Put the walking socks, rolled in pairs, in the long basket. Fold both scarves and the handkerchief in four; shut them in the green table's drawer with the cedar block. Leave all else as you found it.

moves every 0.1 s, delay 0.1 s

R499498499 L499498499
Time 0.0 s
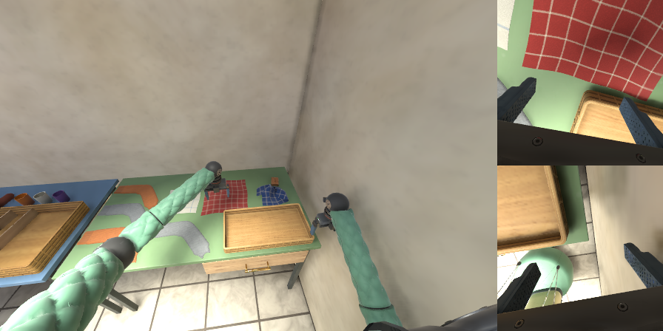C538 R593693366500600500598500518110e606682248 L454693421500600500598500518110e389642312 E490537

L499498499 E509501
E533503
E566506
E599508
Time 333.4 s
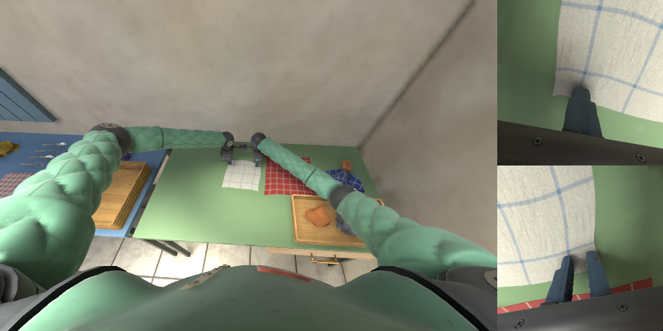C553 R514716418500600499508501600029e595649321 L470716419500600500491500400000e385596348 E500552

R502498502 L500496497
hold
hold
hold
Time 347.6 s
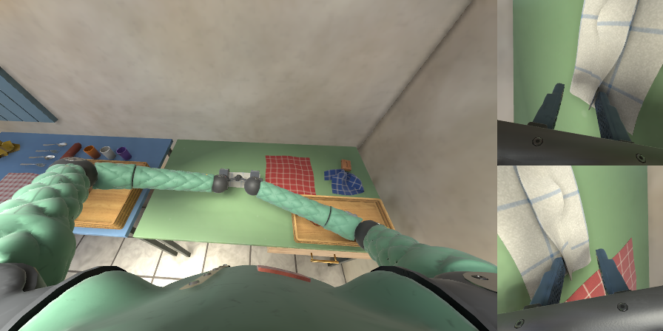C552 R510711391508571570507430571042e616662291 L468711394507571570493571430042e359611325 E500552

hold
R501501499497500501494 L501501500496500501494
R502504500493500502486 L501503500493500501486
R502505500491500502500 L501504500491500501500e508491513
R501505499491500501492 L501504500491500501478
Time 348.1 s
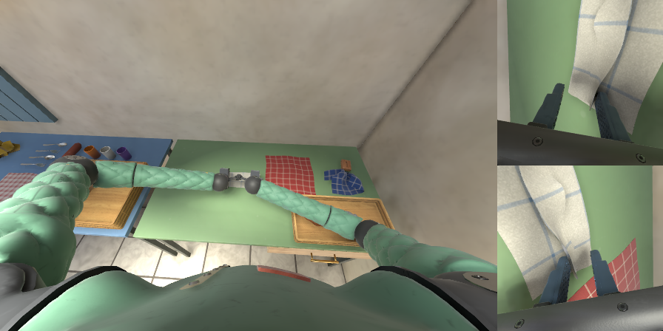C552 R510712391507574567508433574028e616661292 L468712395507574567492567426042e359610326 E500552

R500504498493499501500 L501503499492500501500
R500502497495500501492 L501504497494500501472
R500501496497500500500 L501502496
R500501496499500500496 L500501495499500500495
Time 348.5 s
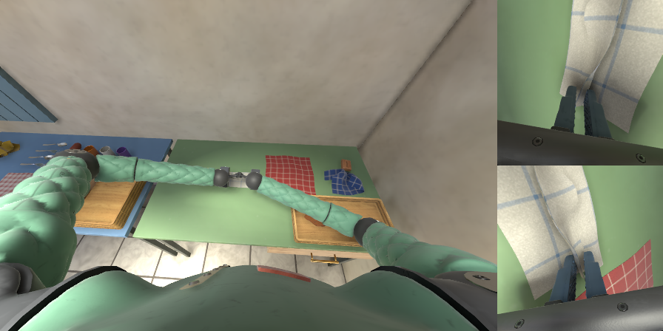C552 R510714390506581558509442581012e615661293 L468714394506582557492558419012e361606329 E500552

R501501496 L500501494
R501501495500500500494 L501500495500500500495
R500500496 L501500497
R500500497 L500500498
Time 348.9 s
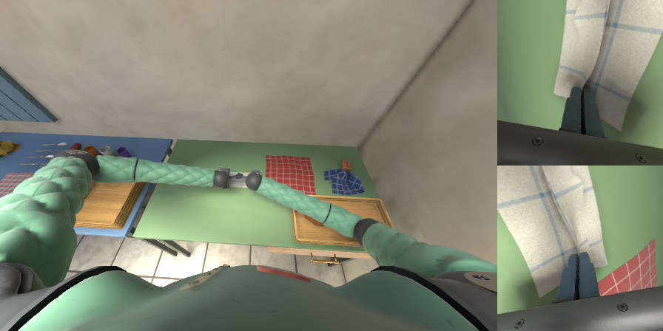C552 R510715389506582557509442581002e615661293 L468715393506582557492557418002e361607329 E500552

hold
R501500499
hold
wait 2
R501496501499500500500e498497508 L501495501
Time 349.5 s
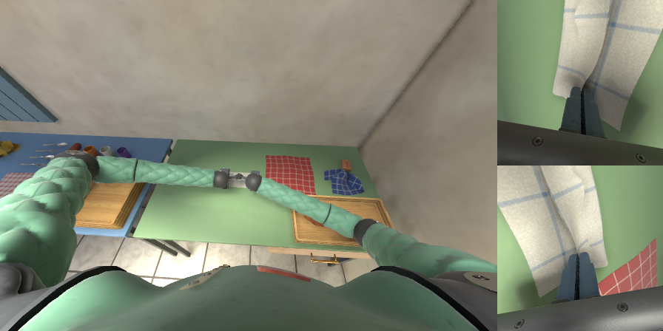C552 R510715389506582557508442581002e615661292 L468715392506582557492557418002e361607329 E500552

R501492503497500501500 L502491503498501500500
R501488506496500501500 L502487506497501501500
R501485509495500501500 L502485508496500501500
R502482511493500501500 L502482511493500501500
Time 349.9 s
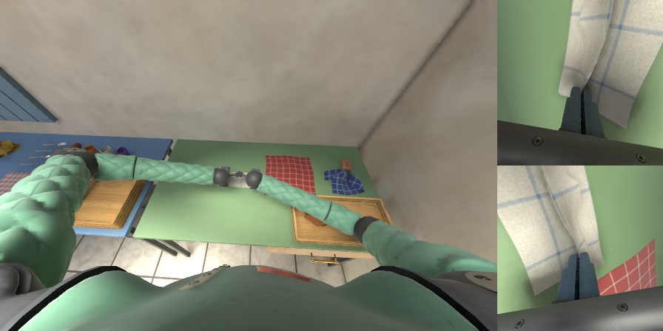C552 R510712390505584555509445583002e615660295 L468712394506583555491555417002e360605330 E500552

R502480513490500501500 L502480514490500501500e509476519
R502482515489500501500 L503483515489500501500
R502487516489500501500 L503487515489500501500
R503493516489500501500 L502492516489500501500
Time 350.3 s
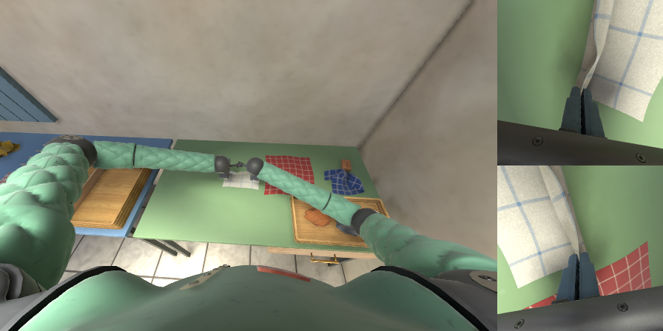C552 R510705397504591541509458590002e612655304 L469705400504591542490542410002e364594338 E500552

R503497516489500501500 L503496516489500501500
R503499517489500501500 L503499516489500502500
R503500517489500501500 L502500517489500502500
R503500518490500501500 L503500518489500501500
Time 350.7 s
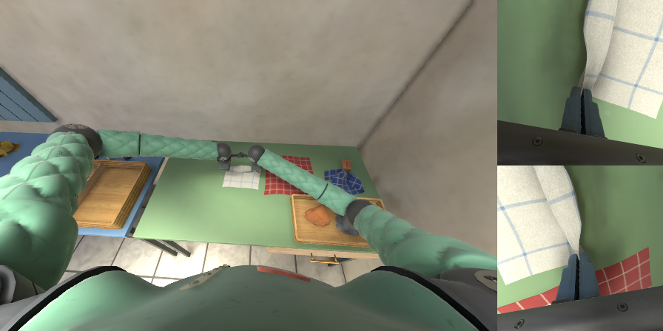C552 R512704404503597526510474596002e608652311 L470704408503596527489527404002e370590343 E500552

R502501517489500501500 L503501519489500501500e526499516
R503502518490500502500 L503503518490500501500e527501515
R503505519490501502500 L502504519490500501500
R503506519490500501500 L502505519490500502500
